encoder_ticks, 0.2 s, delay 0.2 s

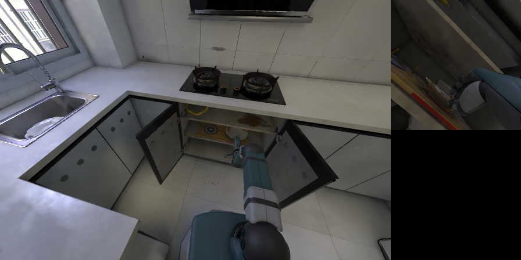R joints 9 91 71 -75 0, 769 -95 405, 81 -13 -57, 56 -9 82, 8, tips 15 35 123, 23 59 124, 6 57 121. Torso joints 319. Base. Head 6 46. Camera 20 181 1272, 69 7 -72, 10 -100 0
2148,3086,2859,1197,2047,8,15,35,123,23,59,124,6,57,121,319,0,0,2048,2112,2570

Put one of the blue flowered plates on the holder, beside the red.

2147,2986,3078,1088,2044,16,15,31,124,23,62,125,6,62,125,319,0,0,2048,2111,2570
